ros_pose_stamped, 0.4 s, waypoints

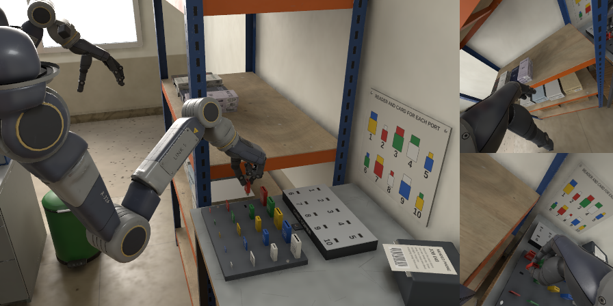R 550 -72 77, 2 6 -100, 96 -29 0, 0, tips 15 36 124, 17 55 126, 6 44 67, -9 40 60, -21 40 55. L 326 355 259, 0 0 -100, -100 0 0, 96, tips 15 12 123, 21 -106 124, 4 -106 125, -13 -107 122, -28 -104 102. Base. Camera 66 -790 583, 46 77 -44, 85 -52 -2
right_pose: {position: {x: 0.5499, y: -0.0717, z: 0.0773}, orientation: {x: -0.801, y: -0.597, z: -0.029, w: 0.019}}
right_gripper: {position: 0.0000}
right_thumb: {thumb_x: 0.0148, thumb_y: 0.0363, thumb_z: 0.1238}
right_index: {index_x: 0.0167, index_y: 0.0551, index_z: 0.1256}
right_middle: {middle_x: 0.0062, middle_y: 0.0435, middle_z: 0.0674}
right_ring: {ring_x: -0.0095, ring_y: 0.0397, ring_z: 0.0599}
right_little: {little_x: -0.0211, little_y: 0.0395, little_z: 0.0545}
left_pose: {position: {x: 0.3261, y: 0.3549, z: 0.2593}, orientation: {x: 0.707, y: -0.707, z: 0.000, w: 0.001}}
left_gripper: {position: 0.0960}
left_thumb: {thumb_x: 0.0151, thumb_y: 0.0120, thumb_z: 0.1231}
left_index: {index_x: 0.0211, index_y: -0.1057, index_z: 0.1242}
left_middle: {middle_x: 0.0040, middle_y: -0.1062, middle_z: 0.1253}
left_ring: {ring_x: -0.0125, ring_y: -0.1069, ring_z: 0.1215}
left_little: {little_x: -0.0281, little_y: -0.1044, little_z: 0.1022}
base: {forward: 0.0000, left: 0.0000, turn_left: 0.000}

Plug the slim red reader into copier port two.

right_pose: {position: {x: 0.6171, y: -0.1104, z: 0.1049}, orientation: {x: -0.806, y: -0.590, z: -0.034, w: 0.014}}
right_thumb: {thumb_x: 0.0162, thumb_y: 0.0469, thumb_z: 0.1202}
right_index: {index_x: 0.0183, index_y: 0.0436, index_z: 0.1212}
right_middle: {middle_x: 0.0063, middle_y: 0.0446, middle_z: 0.0636}
right_ring: {ring_x: -0.0095, ring_y: 0.0407, ring_z: 0.0569}
right_little: {little_x: -0.0213, little_y: 0.0411, little_z: 0.0512}
left_pose: {position: {x: 0.3265, y: 0.3547, z: 0.2593}, orientation: {x: 0.707, y: -0.707, z: -0.001, w: 0.001}}
base: {forward: 0.0000, left: 0.0001, turn_left: 0.000}
